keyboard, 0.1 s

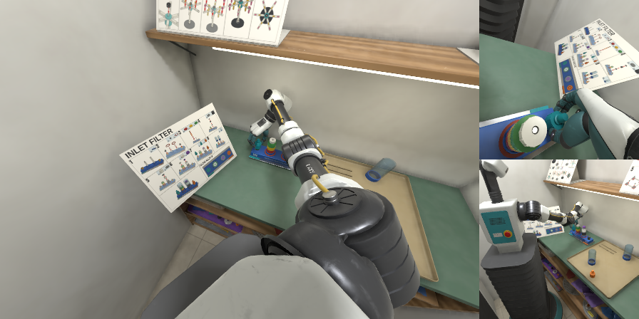R 100 590 590, 0 100 0, -92 0 -38, 29, tips 15 25 124, 24 70 125, 6 69 125, -10 40 65, -21 39 59. Base. Head -38 50. Camera 669, 1 78 63, 100 -1 0

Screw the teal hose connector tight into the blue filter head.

> x16 thumb 0 1 0 index 0 -1 0
